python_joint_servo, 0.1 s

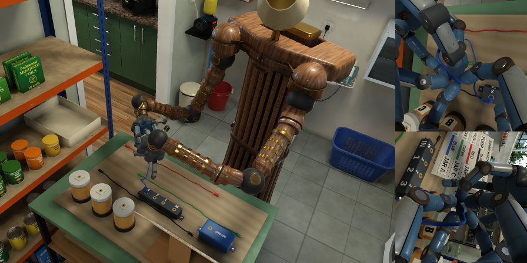R joints 86 15 -69 121 82 -84 -7, 614 -184 247, 44 85 -29, 71 -13 69, 24, tips 0 -23 176, 21 0 176, 0 20 175, -21 0 175. L joints 17 64 -72 90 88 -84 41, 625 -166 231, -25 -51 -83, -90 43 0, 7, tips 0 13 162, 115 0 177, 0 -14 162, -115 0 177. Torso joints 440. Base. Camera 1339 731 1364, -58 -50 -65, -71 69 11
right.servo_j([1.496, 0.259, -1.211, 2.106, 1.424, -1.463, -0.123])
right.gripper.move(0.024)
right.move_thumb(0.000, -0.023, 0.176)
right.move_index(0.021, 0.000, 0.176)
right.move_middle(0.000, 0.020, 0.175)
right.move_ring(-0.021, 0.000, 0.175)
left.servo_j([0.298, 1.111, -1.248, 1.563, 1.544, -1.467, 0.713])
left.gripper.move(0.007)
left.move_thumb(0.000, 0.013, 0.162)
left.move_index(0.115, 0.000, 0.177)
left.move_middle(0.000, -0.014, 0.162)
left.move_ring(-0.115, 0.000, 0.177)
torso.move(0.440)
base.move(0.000, 0.000, 0.000)

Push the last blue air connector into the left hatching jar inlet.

right.servo_j([1.493, 0.257, -1.211, 2.107, 1.417, -1.459, -0.121])
right.gripper.move(0.028)
right.move_thumb(0.000, -0.024, 0.179)
right.move_index(0.023, 0.000, 0.180)
right.move_middle(0.000, 0.022, 0.179)
right.move_ring(-0.023, 0.000, 0.179)
left.servo_j([0.297, 1.111, -1.248, 1.562, 1.545, -1.467, 0.714])
left.gripper.move(0.000)
left.move_thumb(0.000, 0.006, 0.157)
left.move_middle(0.000, -0.004, 0.154)
